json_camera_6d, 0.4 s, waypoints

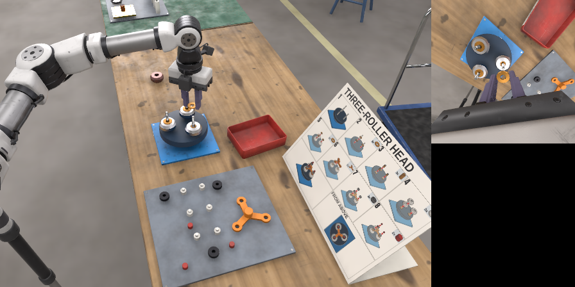R -68 -117 1039, 0 69 72, 93 26 -25, 27. Base. Camera 842, 1 -69 -72
{"arm": {"position": [-0.068, -0.117, 1.039], "rotation": [0.363, -0.672, 0.646, 0.932, 0.262, -0.251], "gripper": 0.027}, "base": [0.000, 0.000, 0.000]}

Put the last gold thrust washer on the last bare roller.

{"arm": {"position": [-0.068, -0.097, 1.059], "rotation": [0.363, -0.673, 0.645, 0.932, 0.262, -0.251], "gripper": 0.016}, "base": [0.000, 0.000, 0.000]}
